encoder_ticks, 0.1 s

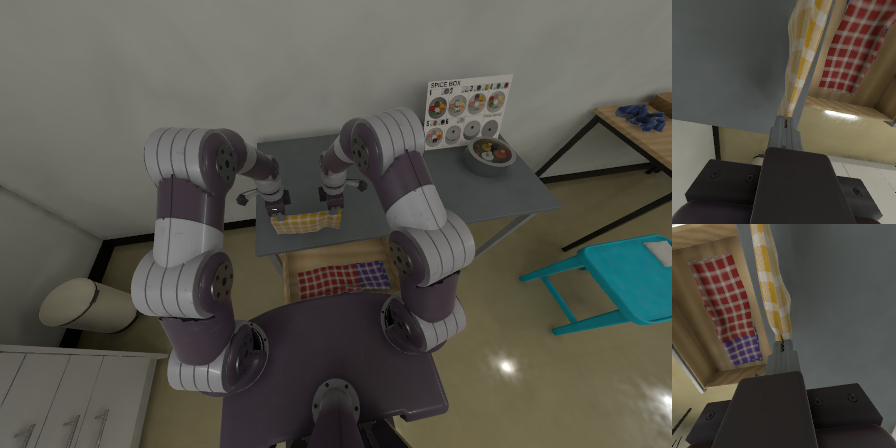R joints -15 27 23 92 1 37 -76, 460 -81 946, 1 1 -100, 100 1 1, 3. L joints -13 31 16 96 0 37 -77, 465 99 946, 0 0 -100, -100 -1 0, 2. Torso joints 724. Base. Head -10 58. Camera 11 -12 1585, 52 -9 -85, -17 -99 0
1878,2353,2314,3098,2057,2464,1183,3,1904,2399,2235,3135,2044,2470,1177,2,724,0,0,2048,1935,2708

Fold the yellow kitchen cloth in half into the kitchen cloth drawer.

1891,2297,2341,3169,2054,2426,1173,5,1871,2357,2256,3190,2046,2441,1208,0,724,0,0,2048,1935,2708
